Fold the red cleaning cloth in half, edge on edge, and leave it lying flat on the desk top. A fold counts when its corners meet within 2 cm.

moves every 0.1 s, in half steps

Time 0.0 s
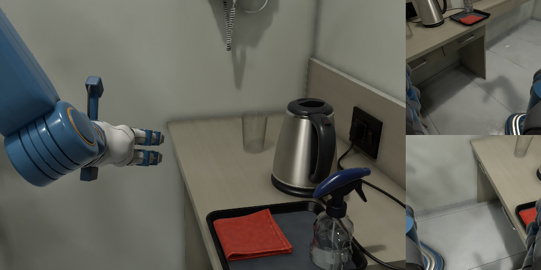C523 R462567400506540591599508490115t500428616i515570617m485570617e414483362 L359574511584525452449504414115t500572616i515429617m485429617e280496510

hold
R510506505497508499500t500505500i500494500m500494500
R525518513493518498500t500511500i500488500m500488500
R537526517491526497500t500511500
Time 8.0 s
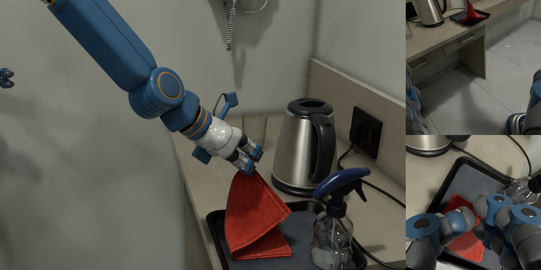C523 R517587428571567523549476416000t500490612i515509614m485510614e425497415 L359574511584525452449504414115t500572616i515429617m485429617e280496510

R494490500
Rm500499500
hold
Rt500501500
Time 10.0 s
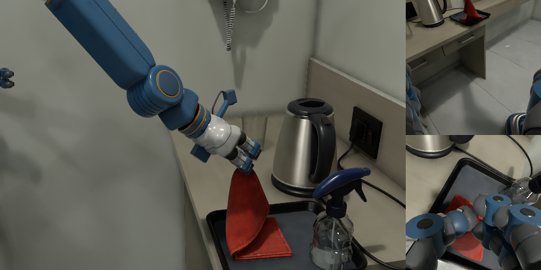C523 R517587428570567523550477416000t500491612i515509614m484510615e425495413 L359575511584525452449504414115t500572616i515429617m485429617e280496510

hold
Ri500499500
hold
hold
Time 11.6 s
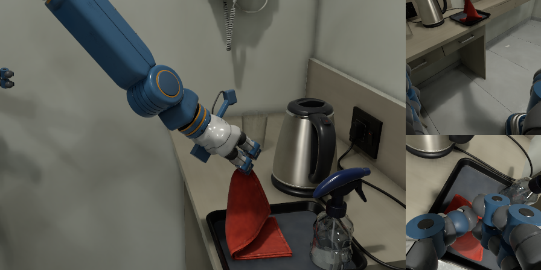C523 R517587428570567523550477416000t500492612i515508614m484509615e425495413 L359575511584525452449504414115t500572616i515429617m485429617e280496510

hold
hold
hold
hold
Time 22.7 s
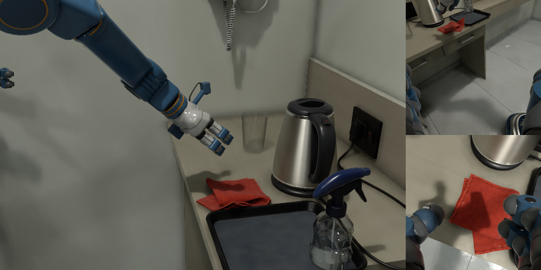C523 R503596471562573528550490414055t500460616i515538618m485538617e435510404 L359574511584525452449504414115t500572616i515429617m485429617e280496510

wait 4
R500498500
hold
hold
R524520509495500497500
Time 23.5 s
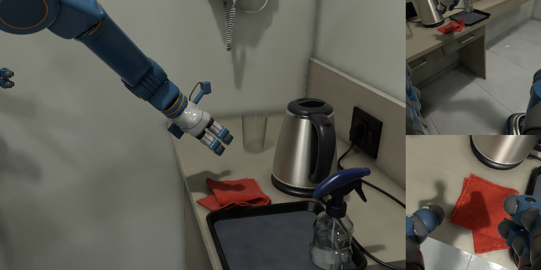C523 R503596471562573528550490414055t500460616i515538618m485538617e435510404 L359575511584525452449504414115t500572616i515429617m485429617e280496510

R550544517489500493500e514566536
R555568520489498493500
R549580516489498493500
R528580510
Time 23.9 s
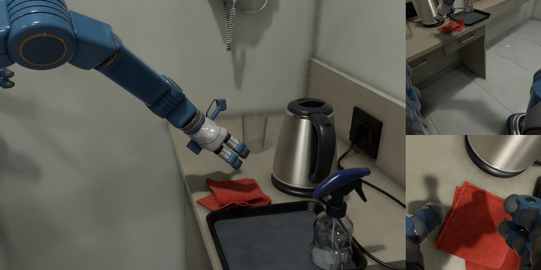C523 R515609475565572523550481416055t500460616i515538618m485538617e437527413 L359575511584526452450504414115t500572616i515429617m485429617e280496510

R510572505
R502560499499500498500
R499544498
R500522500
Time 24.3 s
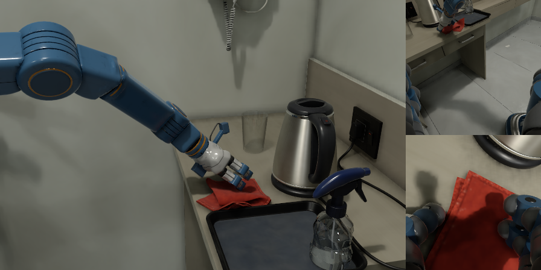C523 R516623475566572522550480416055t500460616i515538618m485538617e437539417 L359574511584525452449504414115t500572616i515429617m485429617e280496510

R500506500
hold
hold
R501500496t500505500i500495500m500495500
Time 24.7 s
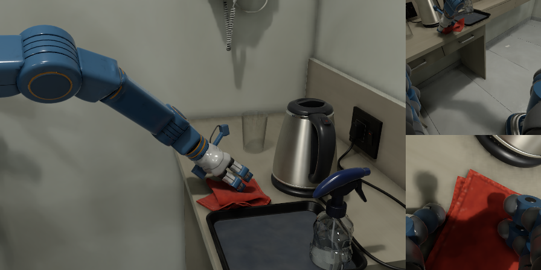C523 R516623476566572522550480416055t500461616i515538618m485538617e437540417 L359574511584525452449504414115t500572616i515429617m485429617e280496511

hold
R502500493497498499500i500495500m500495500
R502498493496496499500t500505500i500495500m500495500
R502498493496496499500t500505500i500495500m500495500
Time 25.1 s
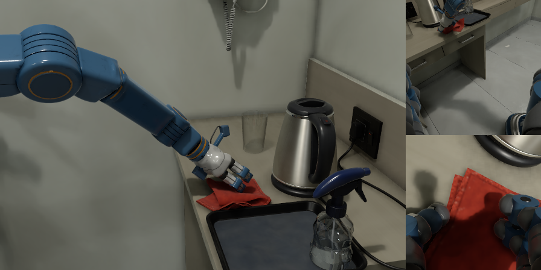C523 R516623474566572522551478417045t500465616i515533618m485533617e437539417 L359575511584525452449504414115t500572616i515429617m485429617e280496511

R503498495i500495500m500495500
R503500495497498499500t500505500i500494500m500495500
R502500493497496499500t500505500i500494500m500495500
R502498493496496499500i500494500m500495500
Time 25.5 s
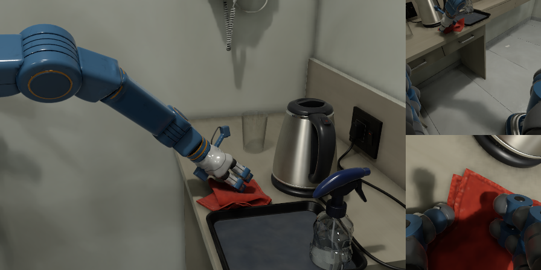C523 R517623473566572522553476419035t500471616i515528618m485528617e437539416 L359575511584525452449504414115t500572616i515429617m485429617e280496510

R503496495496496499500t500505500i500494500m500495500
R501496497495494497500t500505500i500494500m500495500
R503498495495494497500t500505500i500494500m500495500
R502498493495494497500t500505500i500494500m500495500
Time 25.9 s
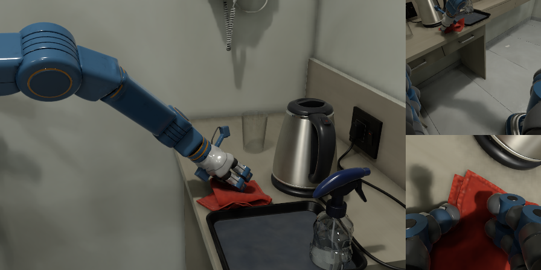C523 R517623472566572522556472422024t500476616i515522618m485523618e437538416 L359575511584525452449504414115t500572616i515429617m485429617e280496510

R502498493495494497500t500505500i500494499m500495500
R501498496493494498500t500505500i500494499m500494500
R501498496493492498500t500505500i500494500m500494500
R503496495495492497500t500505500i500494502m500494500
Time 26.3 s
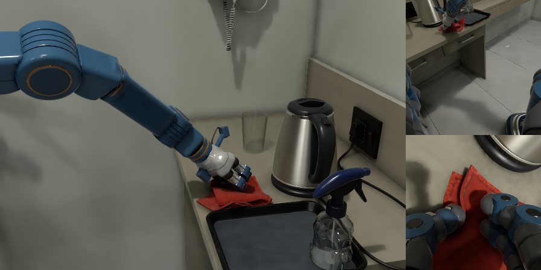C523 R518623471566572522559468426013t500481616i515516618m485517618e437537416 L359575511584525452449504414115t500572616i515429617m485429617e280496510

R503496495495494497500t500505500i500493502m500493502
R503496495t500505500i500492501m500493502
R503496495t500505500i500493499m500492500
Rt500505500i500494498
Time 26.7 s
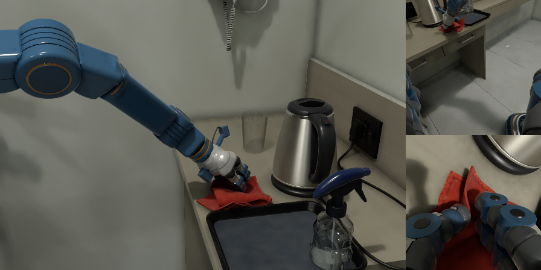C523 R518622470566572522561465429002t500486616i515510620m485512621e437537415 L359575511584525452449504414115t500572616i515429617m485429617e280496510

Rt500505500m500494498
Rt500506500
Rt500506500
Rt500506499i500503501m500498499
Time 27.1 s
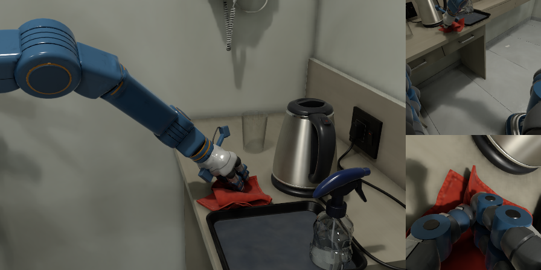C523 R518622470566572522561465429000t500492617i515507619m485507619e438537415 L359575511584525452449504414115t500572616i515429617m485429617e280496510

hold
Rt500503499
Rt500506497i500497499
R500498500t500505497i500497499
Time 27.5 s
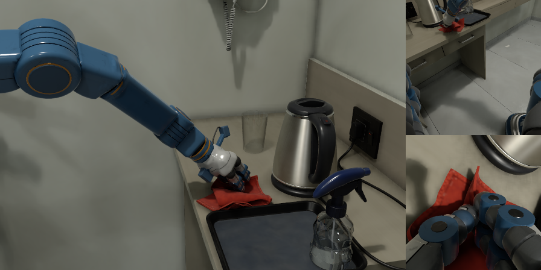C523 R518622470566572522561465429000t500495616i515509620m484508620e438537415 L359575511584525452449504414115t500572616i515429617m485429617e280496510

R500496500t500494500i500505500m500506501
R500492500t500478501i500515499m501518500
R500492500t500472500i500522498m501524498
R500492500501502502500i500521499
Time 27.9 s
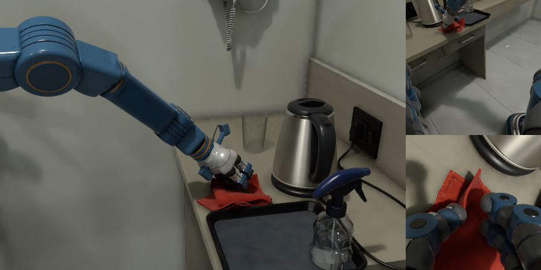C523 R519621470566572522561465429021t500477617i515520619m485521619e438536415 L359574511584525452449504414115t500572616i515429617m485429617e280496510

R500490500501504502500t500485499
R502486499503506501500t500492499i500510499
R502486499507510502500
R504484501507512502500
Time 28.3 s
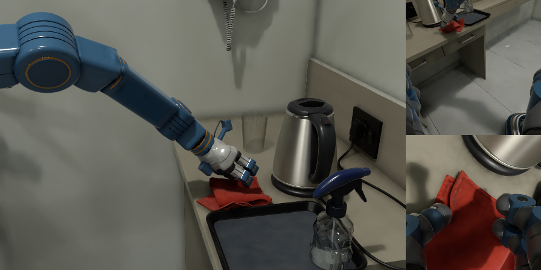C523 R519618470566572520557469424043t500466616i515531618m485532618e437534415 L359574511584525452449504414115t500572616i515429617m485429617e280496510

R506484500509516501500
R506484500511518503500
R506486500509518503500
R506488500509518501500
